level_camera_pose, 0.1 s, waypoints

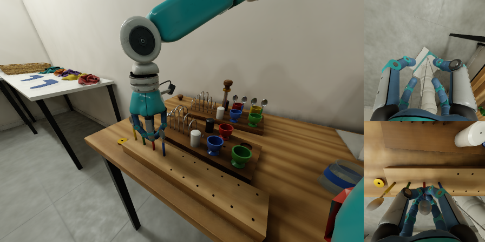R -80 203 272, -1 100 0, 18 0 -98, 1, tips 0 -7 123, 8 0 124, 0 8 123, -7 0 123. L -424 107 -44, 1 100 1, -46 -1 89, 49, tips 0 31 123, 31 0 123, 0 -31 123, -32 0 123. Base. Head -36 30. Camera 286, 0 50 86, 100 0 0
R480551318499600500518500402001t500500500i500500500m500500500r500500500 L394527239501600501454499589049t500500500i500500500m500500500r500500500 B500500500 E500500

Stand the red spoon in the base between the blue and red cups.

R480548318499600500518500402000t500509495i485500491m500486491r516500490 L394527239501600501454499589050t500499499 E502500
